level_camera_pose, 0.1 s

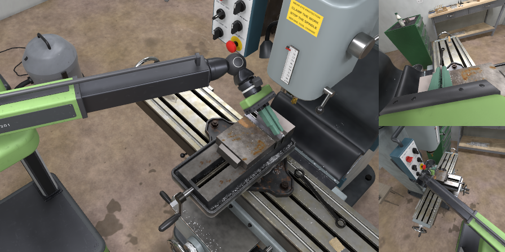R 299 1003 746, 55 53 -65, -76 0 -65, 5. Camera 2047, 1 80 60, 100 -1 0
R575751436555553435424500435005

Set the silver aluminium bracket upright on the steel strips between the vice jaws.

R575751436555553435424500435030
